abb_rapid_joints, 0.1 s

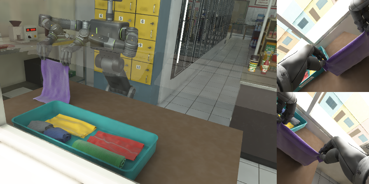R joints 100 38 -99 106 46 -65 74, 570 -115 1063, 25 0 -97, 96 11 25, 0, tips 14 38 124, 22 51 126, 4 50 126, -12 47 122, -28 49 109. L joints 81 30 -76 102 38 -77 63, 572 70 1062, 25 0 -97, -96 13 -25, 0, tips 12 -46 122, 23 -54 125, 4 -58 126, -13 -49 122, -28 -51 109. Torso joints 336. Base. Camera 1576 1057 1463, -84 -39 -38, -46 89 9
T_ROB_R: MoveAbsJ [99.6,38.1,-99.3,105.5,45.8,-64.6,74.1], vmax, fine, tool0;
T_ROB_R: g_MoveTo 0.0;
T_ROB_R: Set_thumb [14.1,37.5,124.4];
T_ROB_R: Set_index [22.3,51.0,125.9];
T_ROB_R: Set_middle [3.7,49.7,125.6];
T_ROB_R: Set_ring [-12.1,46.8,121.8];
T_ROB_R: Set_little [-28.0,49.3,109.5];
T_ROB_L: MoveAbsJ [81.2,30.4,-75.8,102.3,37.6,-77.4,62.9], vmax, fine, tool0;
T_ROB_L: g_MoveTo 0.0;
T_ROB_L: Set_thumb [12.5,-46.0,121.8];
T_ROB_L: Set_index [23.4,-54.5,125.4];
T_ROB_L: Set_middle [3.7,-57.7,126.4];
T_ROB_L: Set_ring [-12.9,-48.8,121.7];
T_ROB_L: Set_little [-28.0,-50.9,109.1];
Set_torso [335.9];
Set_base [0.0,0.0,0.0];

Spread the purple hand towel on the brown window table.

T_ROB_R: MoveAbsJ [98.8,39.1,-100.6,109.4,44.5,-66.0,76.8], vmax, fine, tool0;
T_ROB_R: Set_thumb [20.0,74.4,105.5];
T_ROB_R: Set_index [18.8,28.6,115.0];
T_ROB_R: Set_middle [4.8,38.7,119.5];
T_ROB_R: Set_ring [-12.1,46.7,121.8];
T_ROB_R: Set_little [-27.6,49.8,109.5];
T_ROB_L: MoveAbsJ [79.4,31.7,-76.5,106.2,36.7,-78.9,65.2], vmax, fine, tool0;
T_ROB_L: Set_thumb [19.5,-73.2,106.4];
T_ROB_L: Set_index [19.9,-36.3,116.8];
T_ROB_L: Set_middle [4.7,-44.4,120.2];
T_ROB_L: Set_ring [-12.8,-49.6,121.7];
T_ROB_L: Set_little [-27.9,-51.3,109.1];
Set_torso [333.5];
